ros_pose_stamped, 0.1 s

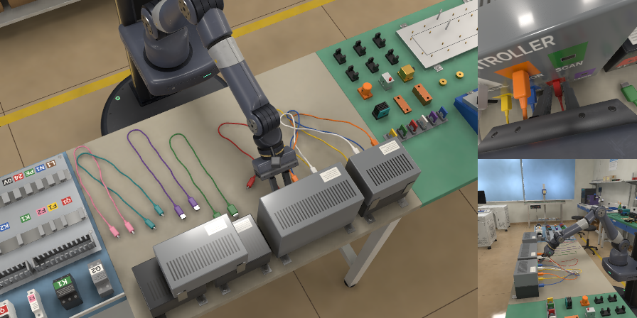R 731 53 51, 64 -2 -77, -2 -100 0, 25. Base. Camera 1267 -398 1503, -42 24 -88, 46 89 2
pose: {position: {x: 0.7307, y: 0.0531, z: 0.0506}, orientation: {x: 0.941, y: -0.010, z: 0.339, w: 0.005}}
gripper: {position: 0.0246}
base: {forward: 0.0000, left: 0.0000, turn_left: 0.000}

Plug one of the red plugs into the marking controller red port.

pose: {position: {x: 0.7261, y: 0.0530, z: 0.0545}, orientation: {x: 0.940, y: -0.010, z: 0.340, w: 0.006}}
base: {forward: 0.0001, left: 0.0000, turn_left: 0.000}
